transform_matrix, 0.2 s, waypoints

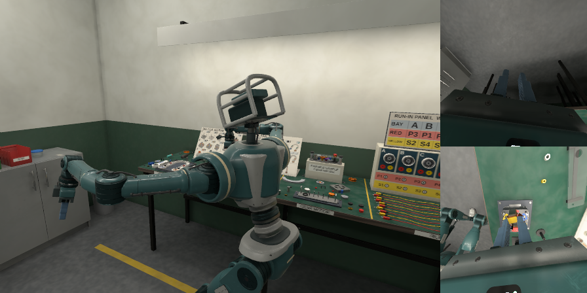R 480 -402 161, 2 0 -100, 45 -89 1, 17. L 495 578 129, 10 24 -96, -96 29 -3, 22. Base. Camera -512 789 611, 65 -72 -23, -74 -67 2
right matrix: 0.894 0.448 0.017 0.480 0.448 -0.894 0.002 -0.402 0.016 0.006 -1.000 0.161; gripper: 0.017
left matrix: -0.273 -0.956 0.105 0.495 -0.926 0.291 0.242 0.578 -0.262 -0.031 -0.965 0.129; gripper: 0.022
base: 0.000 0.000 0.000

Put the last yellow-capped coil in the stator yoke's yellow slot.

right matrix: 0.807 0.591 0.012 0.468 0.591 -0.807 -0.004 -0.412 0.008 0.010 -1.000 0.161; gripper: 0.008
left matrix: -0.267 -0.959 0.096 0.494 -0.928 0.283 0.243 0.578 -0.260 -0.024 -0.965 0.129
